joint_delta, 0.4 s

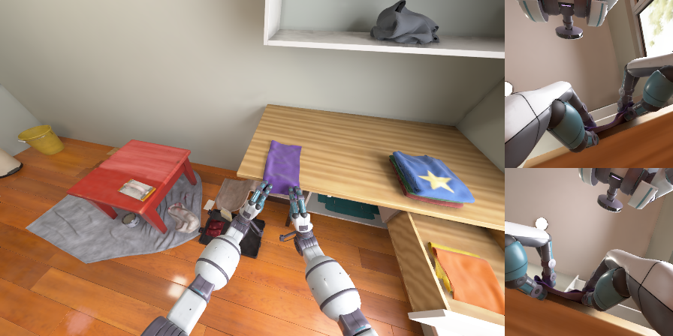R joints 27 16 -17 83 10 78 -13, 632 -164 798, 87 15 47, -49 12 87, 0, tips 21 47 154, 29 64 155, 6 61 154. L joints 39 4 -27 70 -5 79 6, 661 -65 794, 70 -56 45, 46 -12 -88, 8, tips 22 -31 154, 29 -56 153, 5 -61 154. Torso joints 402. Base. Head 0 46. Camera 229 0 1354, 69 0 -72, 0 -100 0

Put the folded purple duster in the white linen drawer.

R499500500501500500500500t504534485i499477490m501492495 L497501500504499508498492t500485497i500499501m500502500 B500500500 E500500
